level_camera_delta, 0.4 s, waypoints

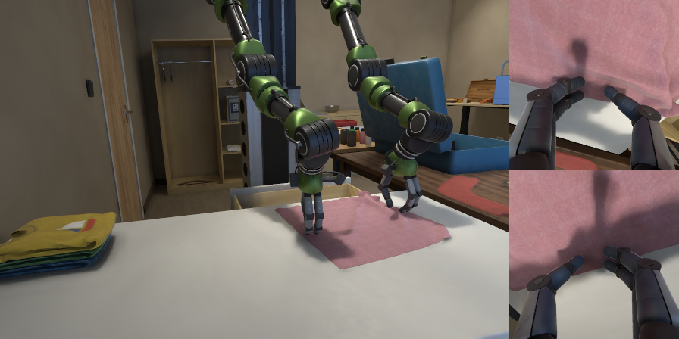R 122 327 744, 0 100 0, 7 0 -100, 27, tips 0 -23 145, 12 22 147, -12 21 147. L 385 327 853, 0 100 0, -56 0 83, 28, tips 0 23 146, 12 -22 147, -12 -22 147. Base. Camera 1149, -1 24 97, 100 4 0

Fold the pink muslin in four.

R501501499500500500499t500499500i500500500m500500500 L500500499500500500501t500500500i500500500m500500500 B500500500
